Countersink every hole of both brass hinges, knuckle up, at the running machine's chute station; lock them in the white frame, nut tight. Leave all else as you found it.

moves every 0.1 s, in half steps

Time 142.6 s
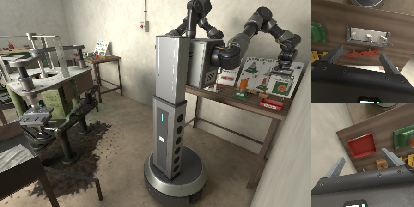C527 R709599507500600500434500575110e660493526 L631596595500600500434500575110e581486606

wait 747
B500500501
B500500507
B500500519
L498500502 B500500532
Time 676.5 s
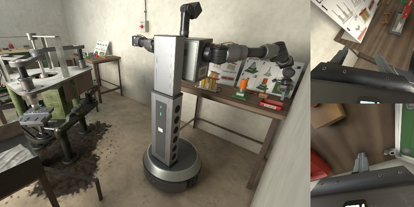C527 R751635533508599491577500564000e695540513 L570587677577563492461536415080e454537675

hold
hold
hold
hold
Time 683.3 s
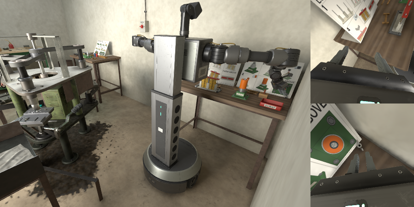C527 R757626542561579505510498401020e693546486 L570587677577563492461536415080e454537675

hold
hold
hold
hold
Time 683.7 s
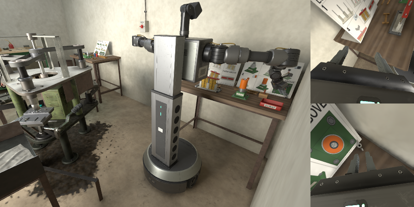C527 R757626542561579505510498401020e693546486 L570587677577563492461536415080e454537675

hold
hold
hold
R512514501500496500500
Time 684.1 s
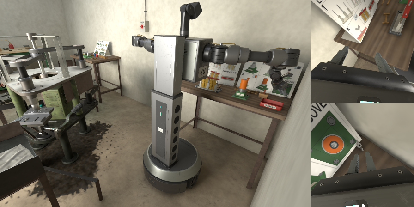C527 R757626542561579505510498401020e693546486 L570587677577563492461536415080e454537675

R524530500500494500500
R528536499500494500500
R524530502500496500500
R518522502
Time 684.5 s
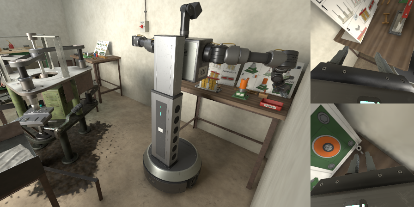C527 R762632542561579507513498401020e693549488 L570587677577563492461536415080e454537675

R512516503500498500500
R508510501
hold
hold
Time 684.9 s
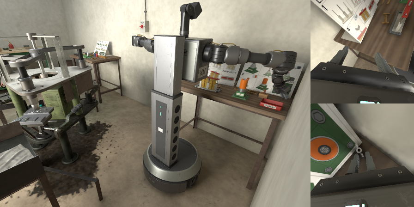C527 R764634543561579507514498401020e693550489 L570587677577563492461536415080e454537675

R500500498500500500480
hold
hold
hold
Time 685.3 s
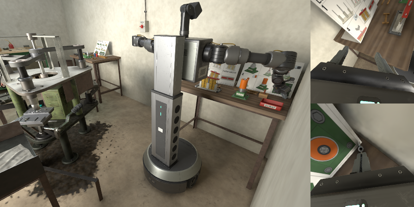C527 R764634542561579507514498401003e693550489 L570587677577563492461536415080e454537675

hold
hold
hold
hold
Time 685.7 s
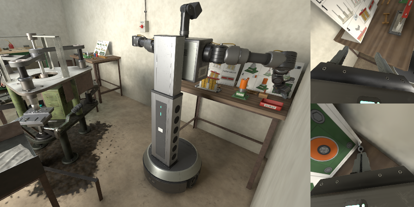C527 R764634542561579507514498401003e693550489 L570587677577563492461536415080e454537675

hold
hold
R494490501
R490482499
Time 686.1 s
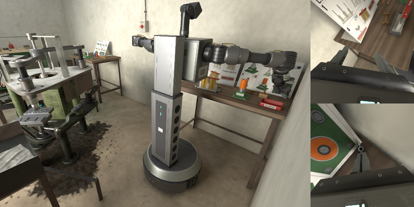C527 R763634542561579507514498401003e693550489 L570587677577563492461536415080e454537675

R486474497
R484472498
R476464500
R470456503
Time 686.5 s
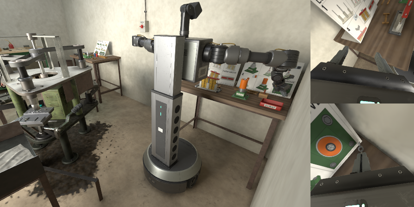C527 R760628542561579507514498401003e693547486 L570587677577563492461536415080e454537675

R460446504
R456442504e496466484
R462450502e497474486
R472464503e499480494
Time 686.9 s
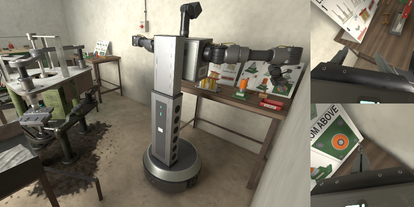C527 R753619543561579508514498401003e692542482 L570587677577563492461536415080e454537675

R486484501
hold
hold
hold
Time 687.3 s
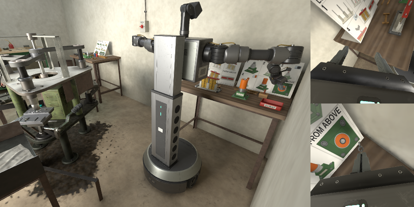C527 R751615543561579507514498401003e692541481 L570587677577563492461536415080e454537675

hold
hold
hold
hold
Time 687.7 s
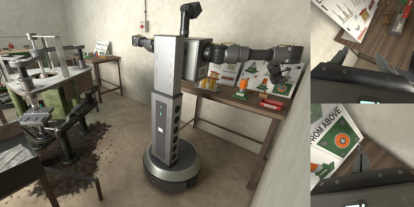C527 R750615543561579507514498401003e692541481 L570587677577563492461536415080e454537675

hold
hold
hold
hold
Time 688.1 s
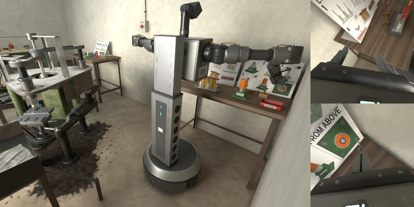C527 R750615543561579507514498401003e692541482 L570587677577563492461536415080e454537675

hold
hold
hold
hold
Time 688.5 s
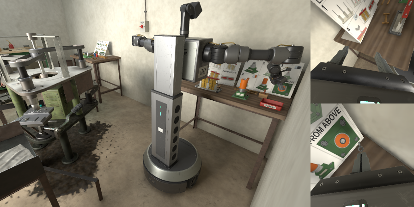C527 R750615543561579507514498401003e692541482 L570587677577563492461536415080e454537675

hold
hold
hold
hold
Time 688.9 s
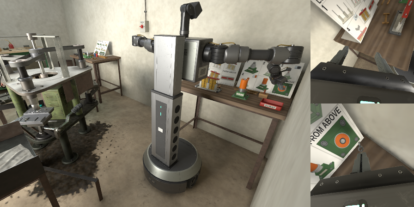C527 R750615543561579507514498401003e692541482 L570587677577563492461536415080e454537675

hold
hold
hold
hold
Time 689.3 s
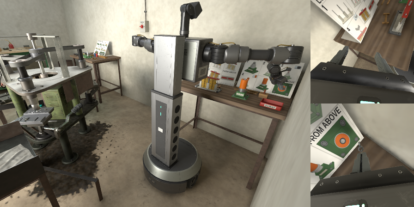C527 R750615543561579507514498401003e692541482 L570587677577563492461536415080e454537675

hold
hold
hold
hold
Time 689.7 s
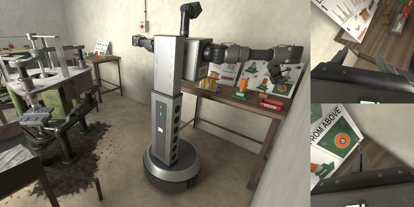C527 R750615543561579507514498401003e692541482 L570587677577563492461536415080e454537675

hold
hold
hold
hold
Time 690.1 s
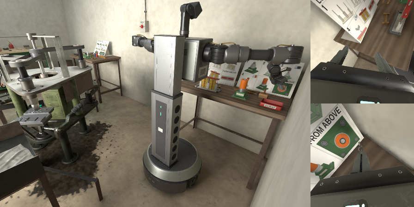C527 R750615543561579507514498401003e692541482 L570587677577563492461536415080e454537675

hold
hold
hold
R485486508499496508500
